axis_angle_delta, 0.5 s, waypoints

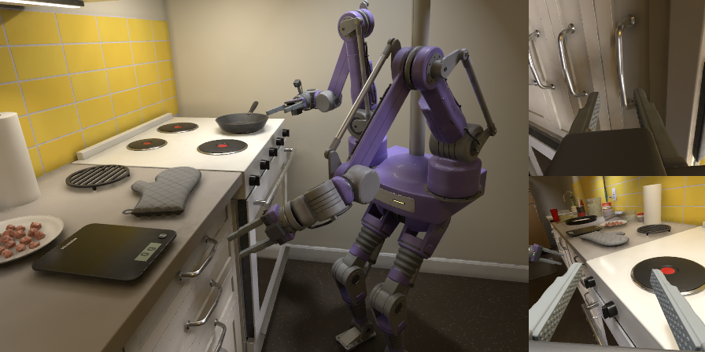R 210 -387 269, 95 30 -7, 28 -94 -21, 80. L 651 90 78, 59 -59 -55, 39 -39 84, 39. Camera 973 747 538, -49 -79 -36, -85 53 -4

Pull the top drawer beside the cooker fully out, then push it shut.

right position: 0.0 0.0 0.0
left position: 2.7 -2.6 -1.9; gripper: 3.0
